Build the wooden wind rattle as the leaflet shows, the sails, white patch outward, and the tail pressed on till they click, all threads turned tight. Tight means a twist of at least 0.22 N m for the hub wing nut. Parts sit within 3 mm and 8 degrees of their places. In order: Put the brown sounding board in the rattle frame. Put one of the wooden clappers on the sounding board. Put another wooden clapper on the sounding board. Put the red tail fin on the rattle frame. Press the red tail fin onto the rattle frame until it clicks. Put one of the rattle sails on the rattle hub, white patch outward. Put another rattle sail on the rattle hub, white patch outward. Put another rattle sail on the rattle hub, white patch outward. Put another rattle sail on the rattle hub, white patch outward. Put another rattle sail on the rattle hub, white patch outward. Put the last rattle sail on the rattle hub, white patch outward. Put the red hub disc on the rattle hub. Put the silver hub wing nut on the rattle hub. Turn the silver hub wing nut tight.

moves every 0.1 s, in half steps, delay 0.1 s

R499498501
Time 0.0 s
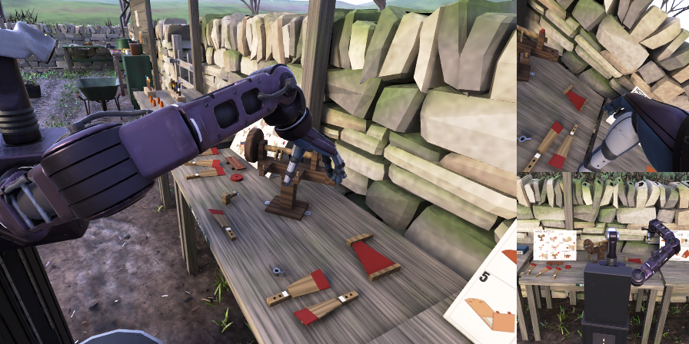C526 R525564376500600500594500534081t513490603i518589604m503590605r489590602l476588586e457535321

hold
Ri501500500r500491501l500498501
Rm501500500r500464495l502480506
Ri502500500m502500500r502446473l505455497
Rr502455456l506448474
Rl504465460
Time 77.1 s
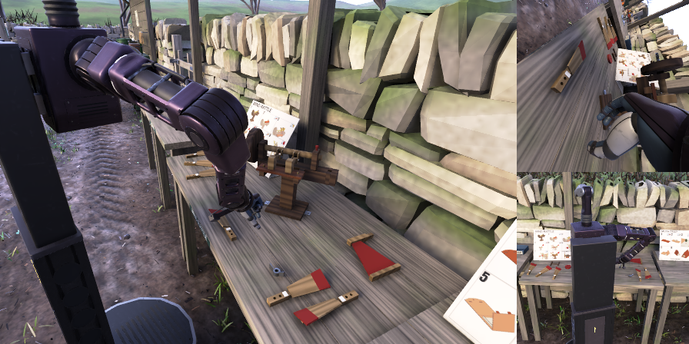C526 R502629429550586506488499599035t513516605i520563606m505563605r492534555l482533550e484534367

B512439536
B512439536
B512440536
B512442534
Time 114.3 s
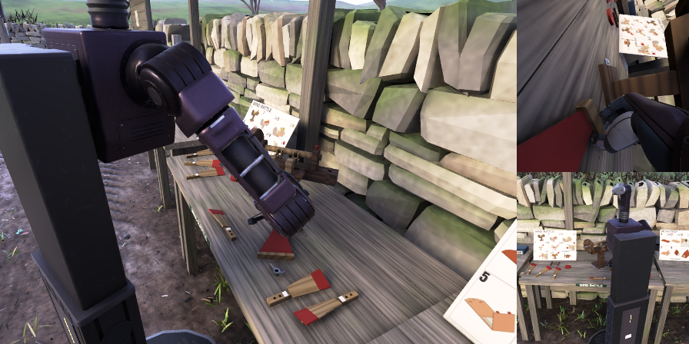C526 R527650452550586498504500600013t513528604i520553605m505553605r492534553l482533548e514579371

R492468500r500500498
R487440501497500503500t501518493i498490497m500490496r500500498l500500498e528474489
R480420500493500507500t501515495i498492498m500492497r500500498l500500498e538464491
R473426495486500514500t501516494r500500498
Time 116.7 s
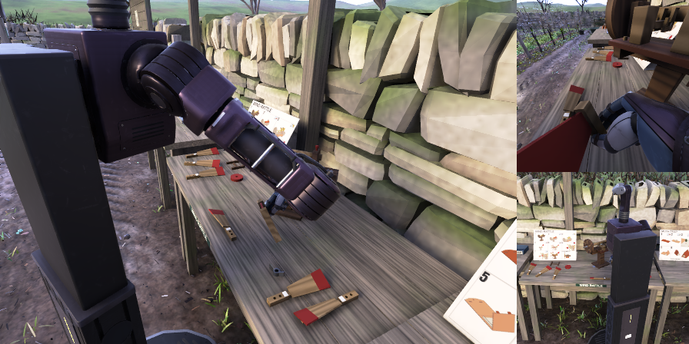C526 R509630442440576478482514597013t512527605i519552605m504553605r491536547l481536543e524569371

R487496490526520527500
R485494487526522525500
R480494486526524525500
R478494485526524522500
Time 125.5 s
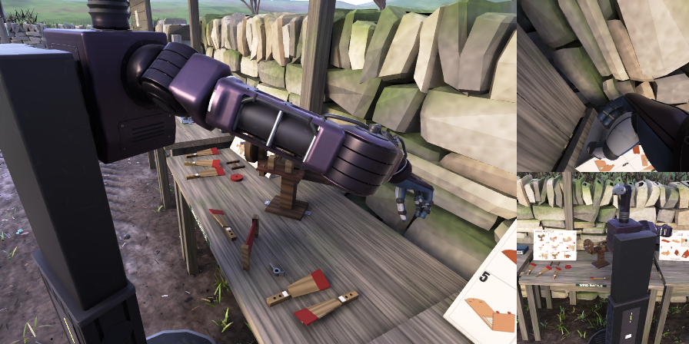C526 R595599398513593465594500535037t513514605i519564605m505564605r492533556l482533550e534541348

B501518491
B502525488
B503532484
B503539481
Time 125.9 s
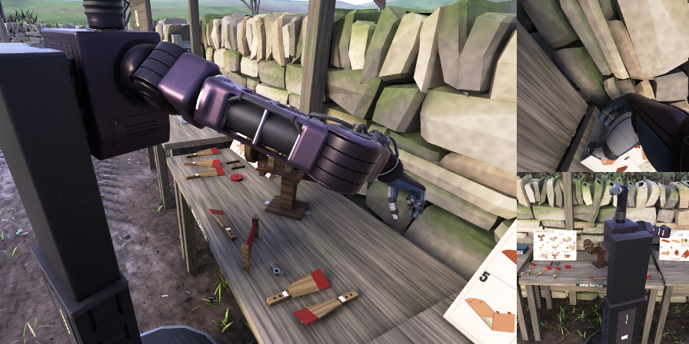C526 R588599399512593465595500531037t513514605i519564605m505564605r492533556l482533550e526541351

B503545478
B504551475
B505555472
B506560470
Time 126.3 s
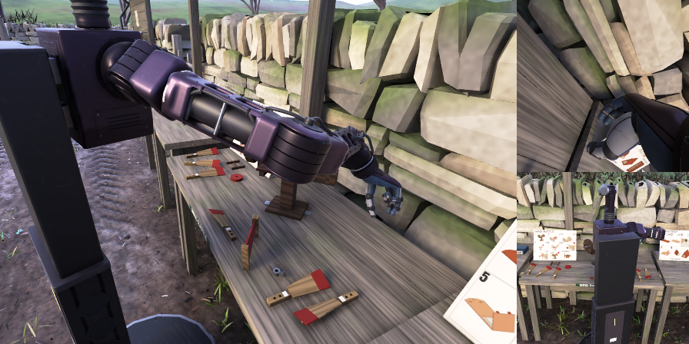C526 R573599402509593464597500524037t513514605i519564605m505564605r492533556l482533550e508541359

R499498501 B506564468
B507568466
B507571465
B507571465
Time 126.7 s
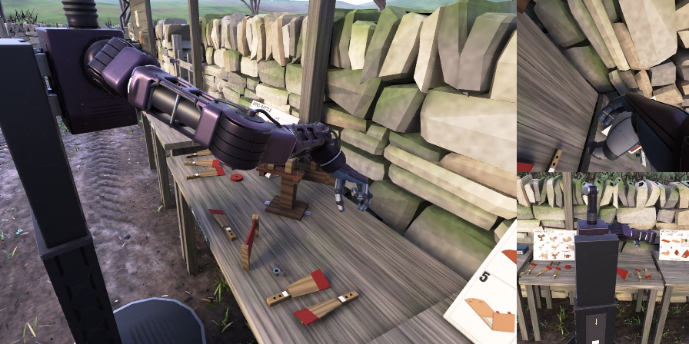C526 R554599408506593463599500515037t513514605i519564605m505564605r492533556l482533550e485541371

B507573463
B507572463
B507573464
B507572464
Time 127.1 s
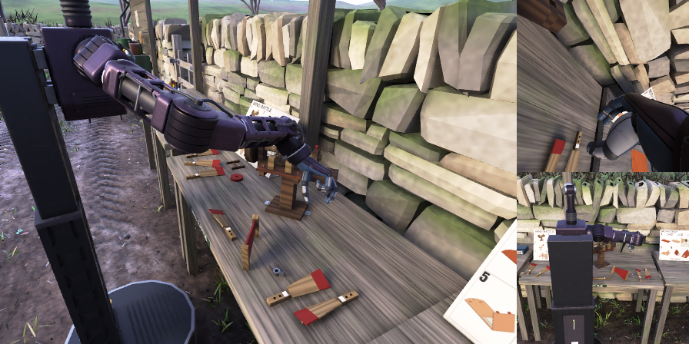C526 R534599416502593463600500504037t513514605i519564605m505564605r492533556l482533550e461541388

B507569466
B507568466
B506564468
B505559470
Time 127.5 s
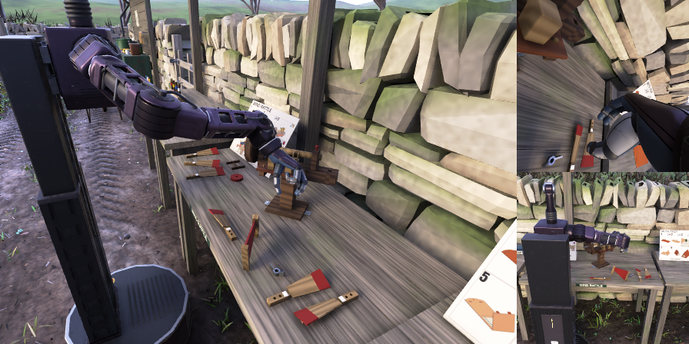C526 R517599426498593462600500494037t513514605i519564605m505564605r492533556l482533550e441541405

B505555473
B505549476
B504544478
B503537481
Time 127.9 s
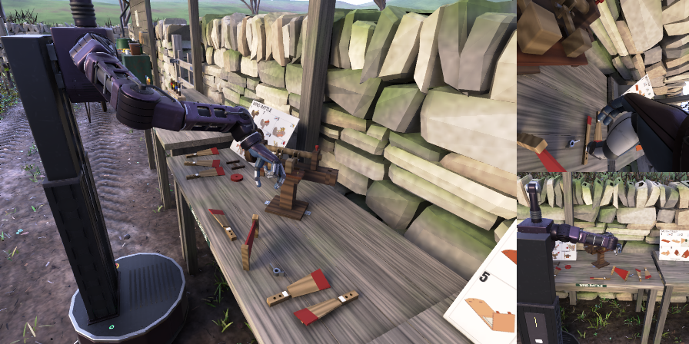C526 R505599435495593463599500486037t513514605i519564605m505564605r492533556l482533550e428541419

B502531485
B502523489
B501516492
B501509495
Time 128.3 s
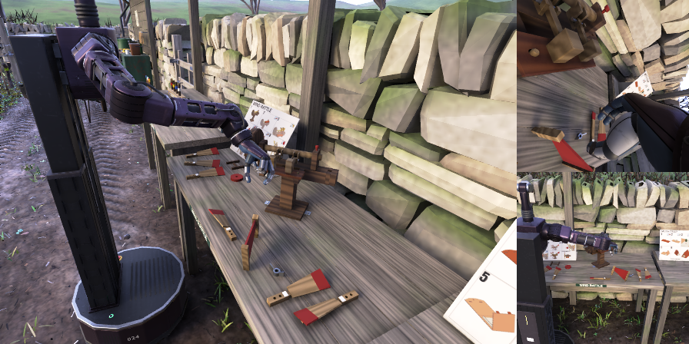C526 R499599439494593463598500483037t513514605i519564605m505564605r492533556l482533550e421541426

hold
hold
hold
hold
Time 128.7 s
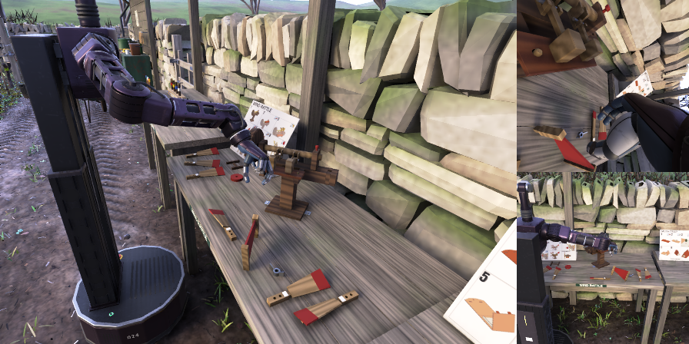C526 R499599439494593463598500482037t513514605i519564605m505564605r492533556l482533550e421541427

hold
hold
hold
hold
R499522501
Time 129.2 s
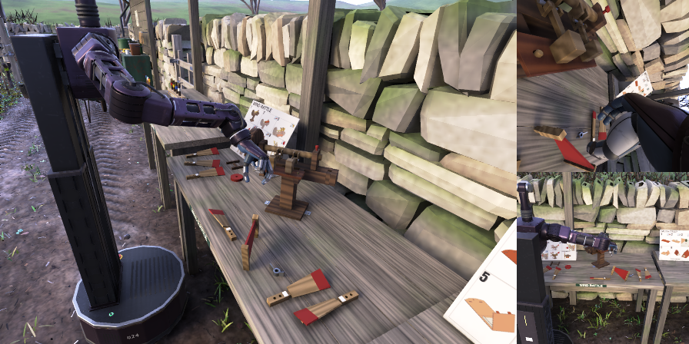C526 R498599439494593463598500482037t513514605i519564605m505564605r492533556l482533550e421541427

R501546501
R503566503
R504570501
R501556501
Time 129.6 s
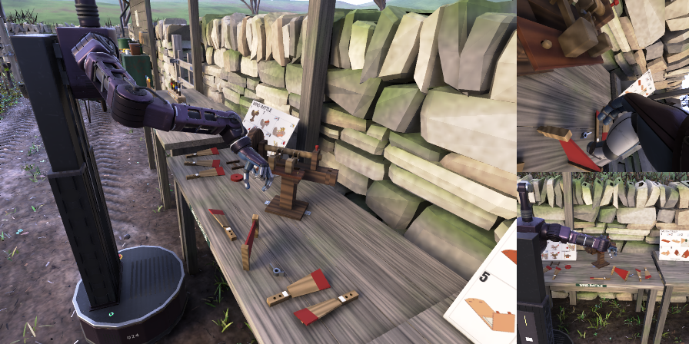C526 R499608439493593463598500482037t513514605i519564605m505564605r492533556l482533550e422547430

R499538501
R499520501
R499510501500498500500
R499504501
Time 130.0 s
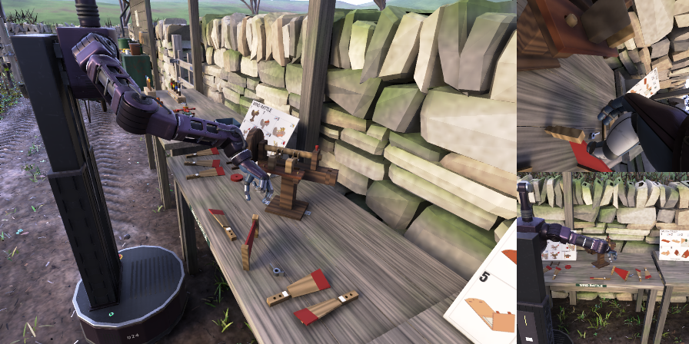C526 R500616439494593463598500482037t513514605i519564605m505564605r492533556l482533550e422549432

R499502501
hold
hold
hold
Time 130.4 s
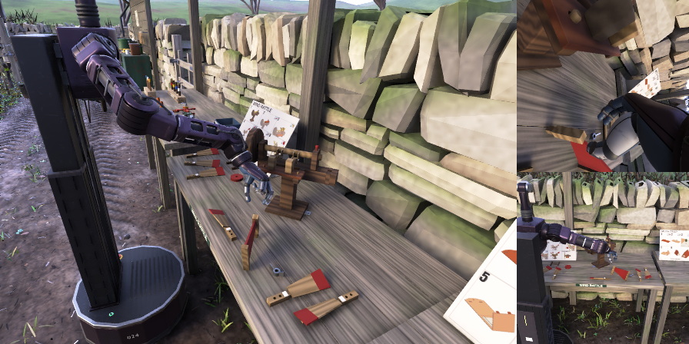C526 R500616439494593463599500483037t513514605i519564605m505564605r492533556l482533550e422550432

hold
hold
R497496503
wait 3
R497520494
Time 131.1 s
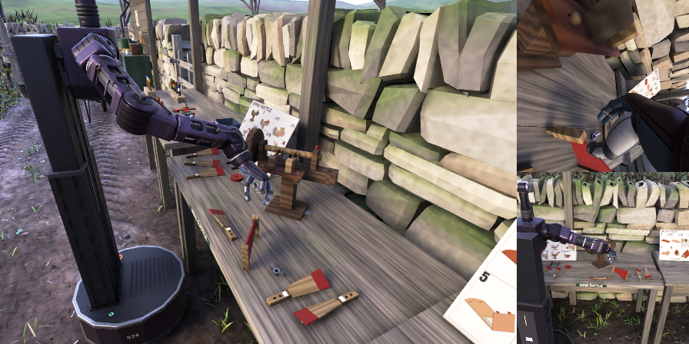C526 R499616440494593463599500483037t513514605i519564605m505564605r492533556l482533550e422549432

R496540490
R495556489
R496556490
R497550491
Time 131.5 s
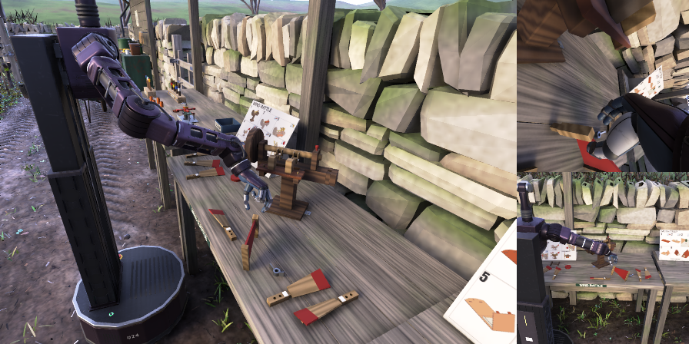C526 R499625437494593463599500483037t513514605i519564605m505564605r492533556l482533550e422554435

R497538494
R497522497
hold
hold
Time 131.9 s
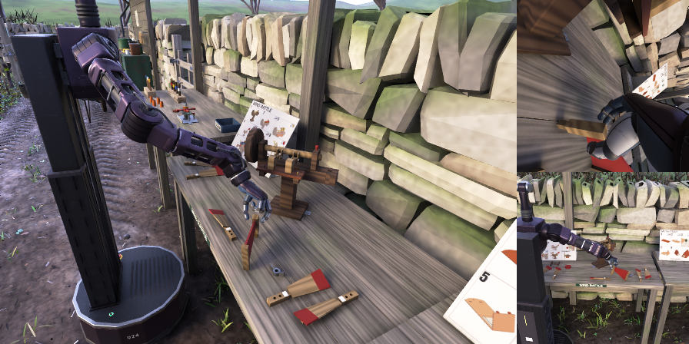C526 R499631436494593463599500483037t513514605i519564605m505564605r492533556l482533550e422557437

R499498501
hold
Rt500506500i500496500m500495500
hold
Ri500496500m501495500
Rt500505500i500496500m501495500
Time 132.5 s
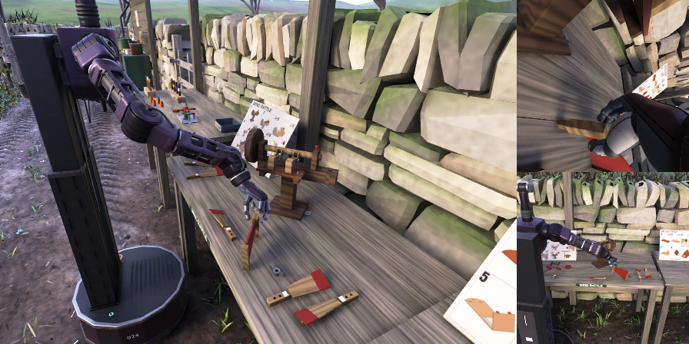C526 R499631436494593463599500483027t513520605i519560605m505559605r492533556l482533550e422557437

Rt500505500i500496500m500495500
Rt500505500i500496500m500495500
Rt500505500i500496500m500495500
Rt500505500i500496500m500495500
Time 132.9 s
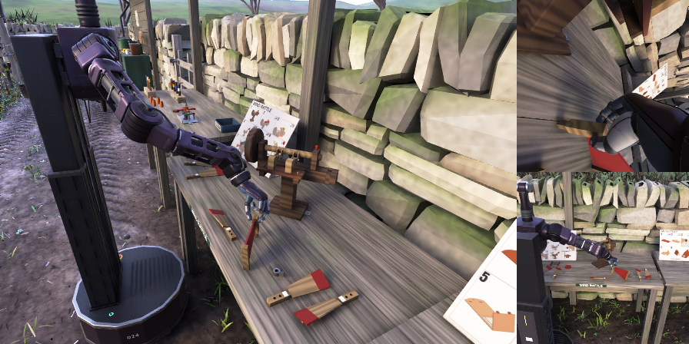C526 R499631436494593463599500483017t513525605i519555605m505554606r492533556l482533550e422557437

Rt499501500i500496500m500499500
Ri500496500
Rt500507498i500499499m500496498
Rt501518494i499495498m499491496r500500498l501500498
Rt503527489i499490496m499487494
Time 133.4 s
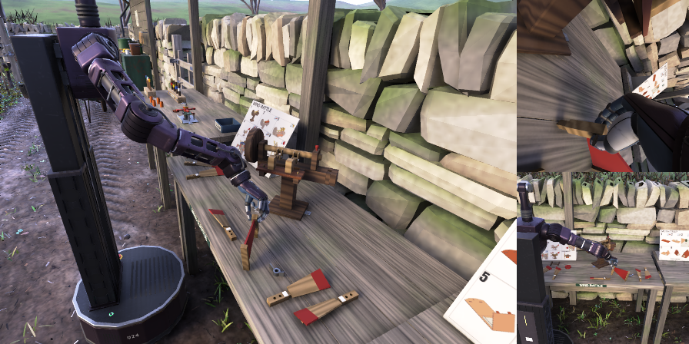C526 R499631436494593463599500483015t513525605i520553605m506553605r492533556l482533550e422557437

Rt503528488i498488496m499486494r500500497
Rl501500498
Rt503526489i498487496r500500497
Rl500500498
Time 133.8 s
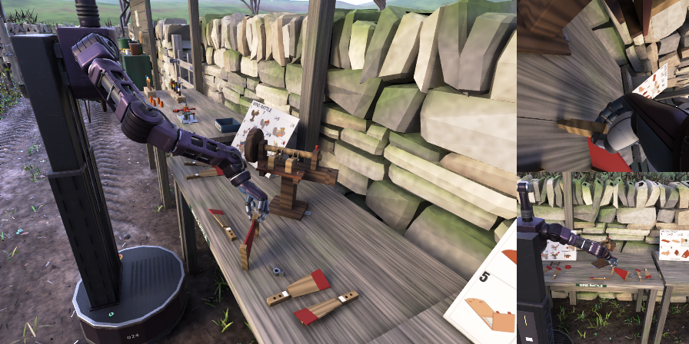C526 R499631436494593463599500483012t513528604i519553605m505552605r492533553l483533548e422557437

Rm499486493r500500498l500500498
Rr500500498l500500498
R499494501
R499478504r500500498l500501498
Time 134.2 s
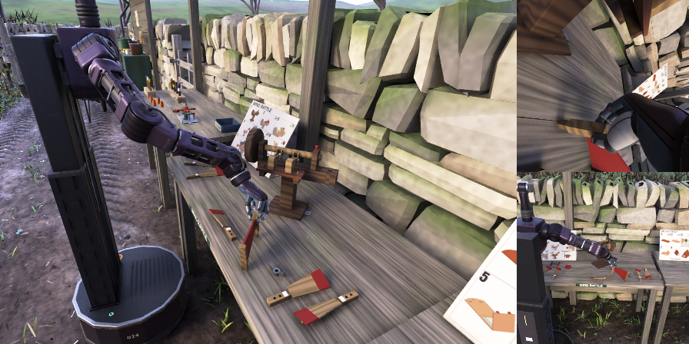C526 R499631436494593463599500483012t513527605i519553605m504552605r492533551l482533545e422557437

R498458507
R498434513
R497416517500498500500r500501499l500501499
R490408524500494503500e495448466
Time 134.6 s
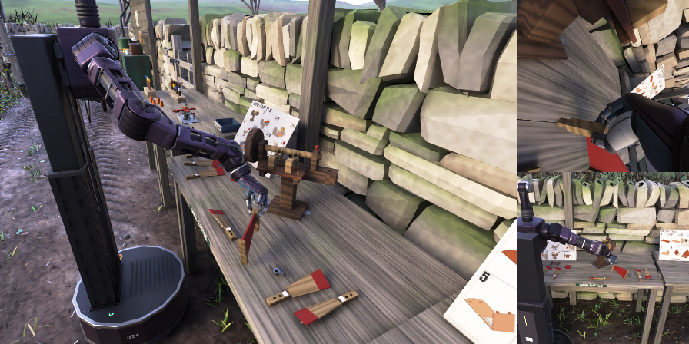C526 R499624437494593463599500483012t513527605i519553605m504552605r492533549l482534544e422553434

R484408529500490503500
R481420532501490501500
R481434529503490503500t502526489i499487495r500501499
R484450524503492503500
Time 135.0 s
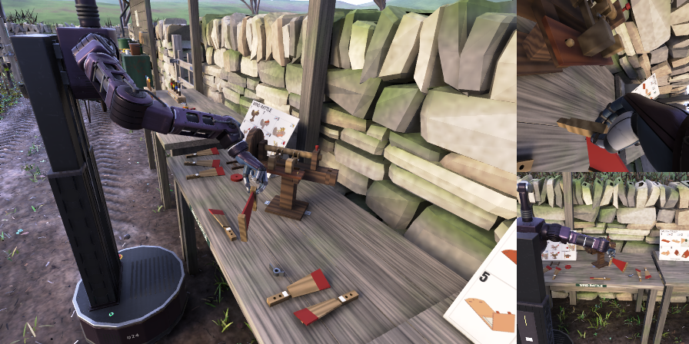C526 R497607442495593463599501488012t513527605i519553605m504552605r492534548l482535543e420544428

R488466517500494503500
R493482510
R497492506500498500500
Rm500486494r499501499
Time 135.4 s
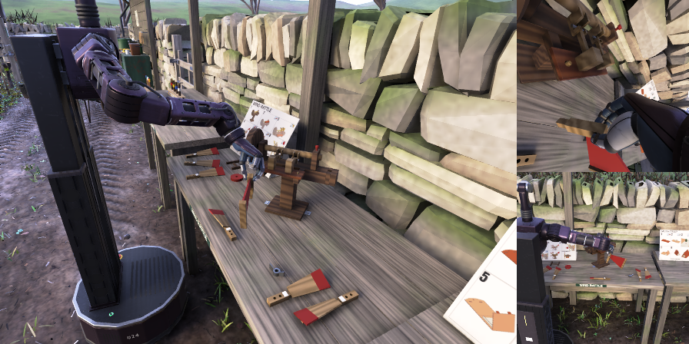C526 R494600446495593464600502493012t513527605i520552605m504552605r492535547l482535543e419540425

hold
hold
B500498500
B501494500
